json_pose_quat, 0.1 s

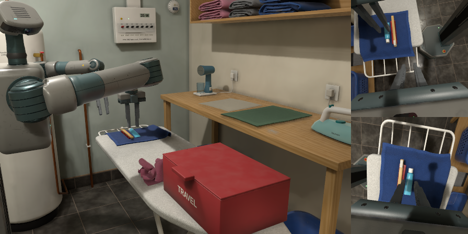R 536 186 933, 0 1 -100, 100 0 0, 31. L 440 373 969, 0 -38 -93, -100 0 0, 26. Base. Camera 38 -1261 1369, 44 86 -25, 89 -46 -2
{"right": {"position": [0.536, 0.186, 0.933], "rotation": [0.003, -0.707, -0.707, -0.005], "gripper": 0.031}, "left": {"position": [0.440, 0.373, 0.969], "rotation": [0.136, 0.695, -0.693, 0.135], "gripper": 0.026}, "base": [0.000, 0.000, 0.000]}

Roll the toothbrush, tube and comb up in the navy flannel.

{"right": {"position": [0.519, 0.162, 0.947], "rotation": [0.022, -0.707, -0.706, -0.020]}, "left": {"position": [0.440, 0.353, 0.967], "rotation": [0.128, 0.696, -0.695, 0.130]}}
